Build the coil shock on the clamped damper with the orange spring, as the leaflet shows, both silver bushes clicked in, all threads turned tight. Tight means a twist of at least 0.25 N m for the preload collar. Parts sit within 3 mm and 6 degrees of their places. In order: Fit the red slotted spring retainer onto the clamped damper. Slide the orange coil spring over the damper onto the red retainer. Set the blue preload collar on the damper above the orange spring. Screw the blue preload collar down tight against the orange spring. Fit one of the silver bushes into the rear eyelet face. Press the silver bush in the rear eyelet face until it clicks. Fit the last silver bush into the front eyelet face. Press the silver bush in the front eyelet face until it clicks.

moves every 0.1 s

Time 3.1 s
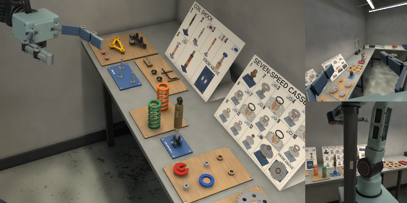C540 R459620436577507436438481424138e356589414

hold
B500499501
B501497503
B502494506
B503492509
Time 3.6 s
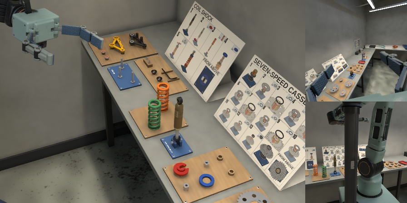C540 R460620436577507437439481423138e356589413

B504489513
B506486516
B507483518
B507480521
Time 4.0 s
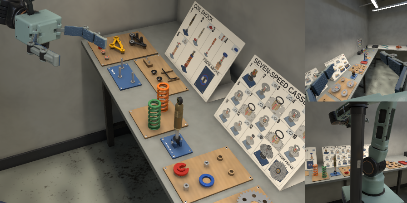C540 R463621435580507441443481420138e361589407

B508478524
B509477526
B510475528
B511472531
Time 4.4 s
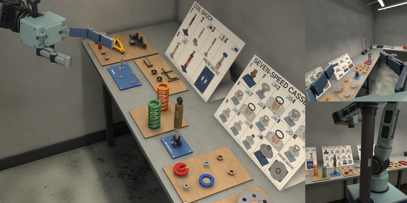C540 R468621435585507447449481416138e369589399

B512470533
B512468535
B513467536
B514465539
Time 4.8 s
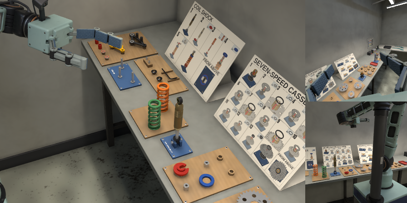C540 R475620435590507456458481411138e380589388

B514464540
B514464540
B515463541
B515462542
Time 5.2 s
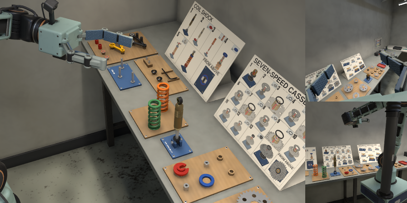C540 R484620435594507468470481407138e395589378

B515461543
B516461543
B516462543
B515462542
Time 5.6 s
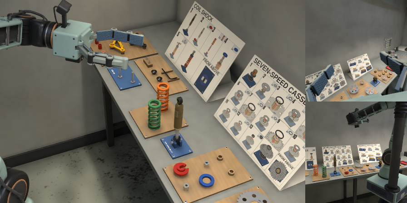C540 R493621438598507481482481403138e413589369

B515462542
B515463542
B515463541
B514464539
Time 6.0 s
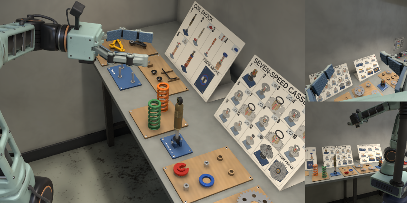C540 R501621441600507493495481402138e430589362

B513466538
B513467537
B513468535
B512470533
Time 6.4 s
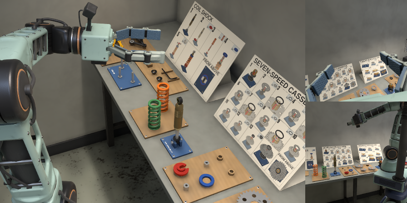C540 R508621444600507505506481402138e447589358

B511472531
B510474529
B509477526
B508479524
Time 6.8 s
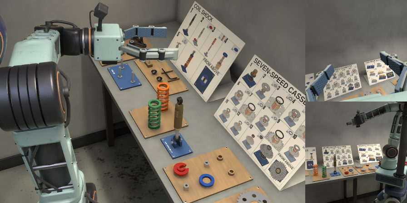C540 R513621448599507514515481403138e460589357

B507481521
B506483518
B505486515
B504489512
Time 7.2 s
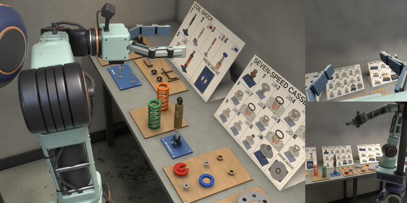C540 R516621450598507519520481404138e468589356

B503492509
B502495506
hold
hold
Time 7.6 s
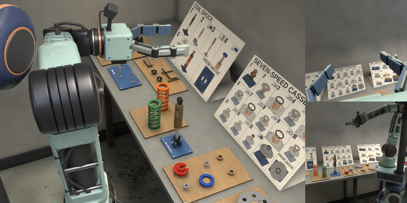C540 R517621451597507521522481404138e471589356

hold
R500502501
R503508503500500502500
R506518508501500505500
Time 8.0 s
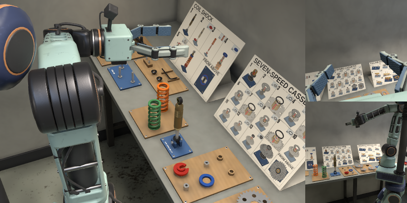C540 R517622452597508521522481404138e471589357

R509530512501500508500e504498514
R510541515501500511500e506498519
R511551515502501513500e503498524
R512559514504503515500e500498528
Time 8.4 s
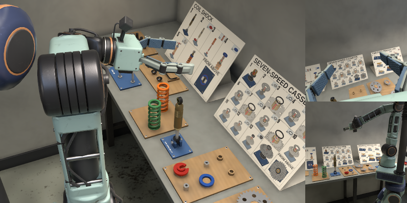C540 R522639458595522521524487404138e472588365

R511563511505505516500e498499530
R510565507506506516500e496501531
R508561503507508515500
R506558500506508513500
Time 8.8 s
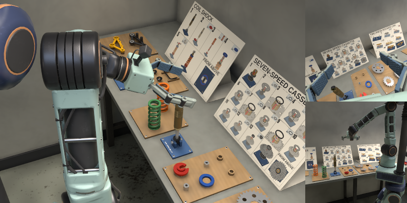C540 R526667462590542514515501401138e469589380

R500552501502504509500e483505529
R491543503497498504500e477506525
R486533505494493501500e474506520
R489525503494493500500e477506515
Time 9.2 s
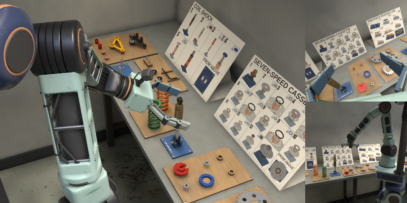C540 R524687463587548513516499401138e460591392

R491519502495494500500e480506511
R493514501496495499500e483505507
R495509500497497499500e487504504
R497505500499498500500e493502502
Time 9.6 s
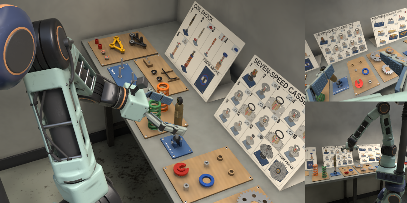C540 R521693464586548516522493403138e451594396

hold
hold
hold
R501508502501501501500
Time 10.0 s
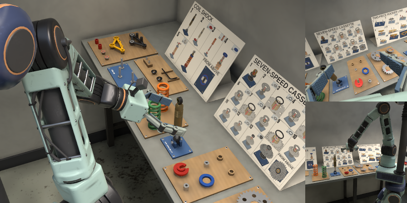C540 R520694464586548517524493403138e451594396

R502519503502503503460
R503529506503503504460
R504537507504503505460
R504543507504503507460
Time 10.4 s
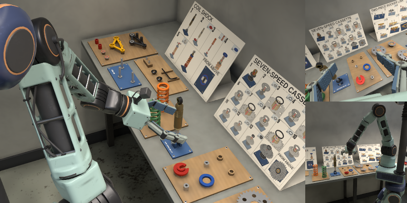C540 R522706466584551516519498402116e444600406

R503548507503502508460
R503548507501501509467e489525533
R502547506499499510500
R501545506498498510500
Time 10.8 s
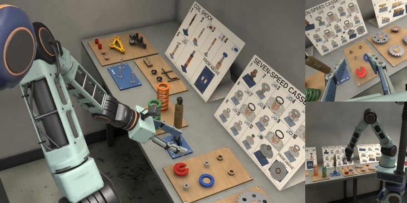C540 R523727469578561515517502402069e438611422

R500540505497498509500
R499531504497497507500
R499522503497497506500
R499512501
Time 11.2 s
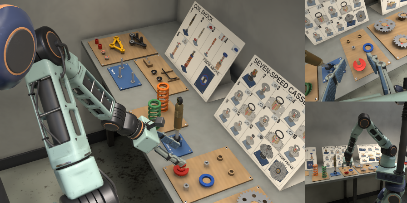C540 R523741471570570514521500402069e440618431

hold
hold
hold
hold
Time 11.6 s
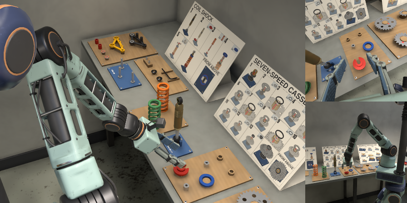C540 R523742471569571515521500402069e440619431

hold
R501505500
R503511500
R504518500
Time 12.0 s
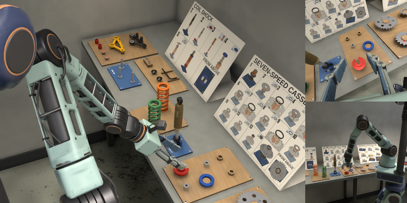C540 R524746471569571514521499402069e438621433

R504522500501500500500
R504522500
R504520500
R504516500
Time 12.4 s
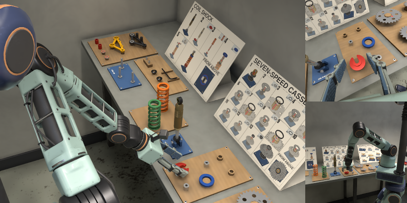C540 R526755471569570515521500402069e431634439

R503514500e489522507
R502510500e497512505
R501507500e503504504
R500504500e502500502
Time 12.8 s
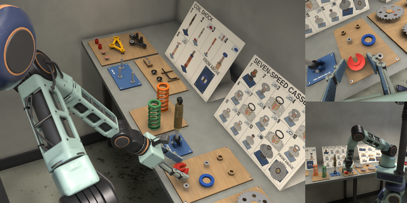C540 R526759472569570515521500402069e428640442

Re501500501
hold
R500499500500500501471
hold
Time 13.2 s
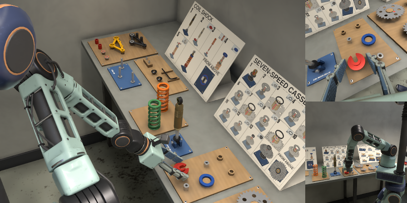C540 R526759472569571515521501402061e429640442

R500500500500500500500
hold
hold
hold
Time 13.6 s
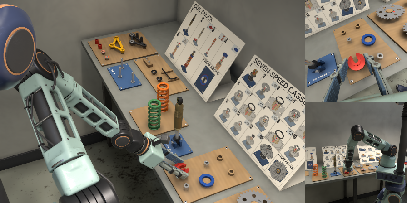C540 R526759472569571515521501402052e429640442

R500499500
R500494500e507490498
R500488500e514480496
R500486500e514479494
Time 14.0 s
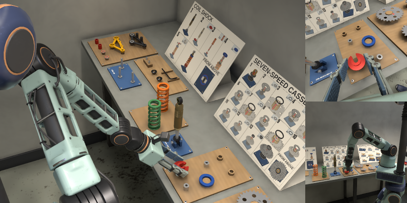C540 R526756472569571515521501402052e432636441

R501486500
R500491500
hold
hold
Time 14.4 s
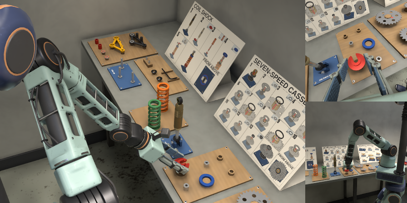C540 R526753472569571515521500402052e435631439

hold
R497499510500502502500
R492497520500503504500
R488496529500504504500
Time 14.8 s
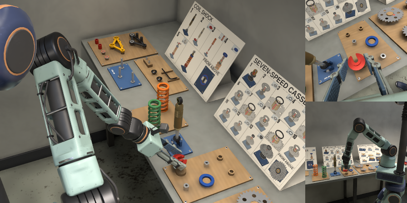C540 R524752477567573513518501402052e442626439

R483495538500503504500
R482495543500501502500
R485497543500498499500
R493499538501496497500
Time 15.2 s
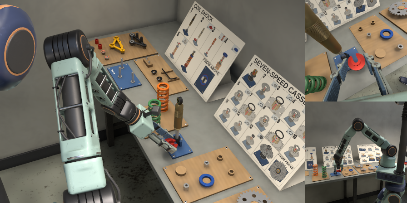C540 R517750495567574512517500401052e452625441

R502500531501496496500
R511501521501496497500
R515501514501498498500
R514502508501499499500
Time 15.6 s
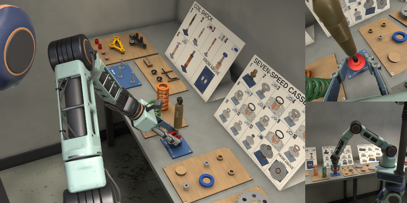C540 R521750504569571514520500402052e453630445

R510503505
R506504503
R503505502
R501504502
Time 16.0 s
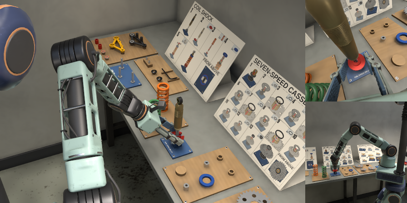C540 R524752505569571515521501402052e454632447

R500503501
hold
hold
R500500500500500500500
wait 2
